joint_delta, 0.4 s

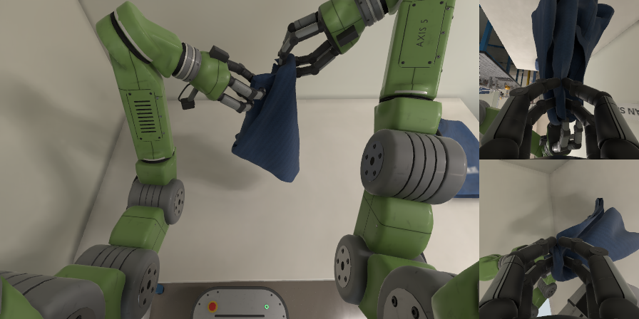R joints 11 29 94 5 163 164 -139, 558 -101 451, 5 74 -67, -4 -66 -75, 1, tips 19 -11 146, 18 7 144, -18 10 145, -18 -12 146. L joints -6 24 35 101 165 162 -3, 507 -32 404, 22 -77 -60, 96 28 0, 0, tips 18 10 144, 18 -5 142, -18 -8 143, -18 8 144. Torso joints 705. Base. Head 0 56. Camera 106 0 740, 56 0 -83, 0 -100 0

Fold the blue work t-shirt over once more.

R524439494616523477594499t500507497i500494498m500489496r500512495 Lt500480489i500525485m500529483r500471483 B500500500 E499500
